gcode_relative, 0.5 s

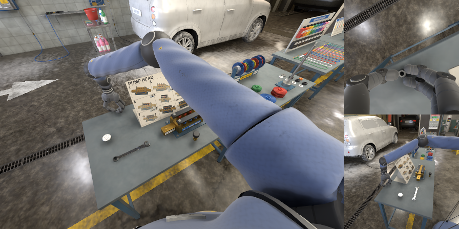R 909 193 5, 0 0 -100, -24 -97 0, 10, tips 0 -18 159, 15 15 160, -15 15 160. Base. Head -15 46. Camera 136 -22 696, 67 -18 -73, -26 -97 0

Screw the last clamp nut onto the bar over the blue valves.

G91 G1 X0.0 Y0.0 Z0.0 A0.0 B0.0 C0.0 S2.3
M100 (thumb) 0.0 1.6 -1.0
M100 (index) 0.0 -2.8 -1.1
M100 (middle) 0.0 -3.0 -1.2
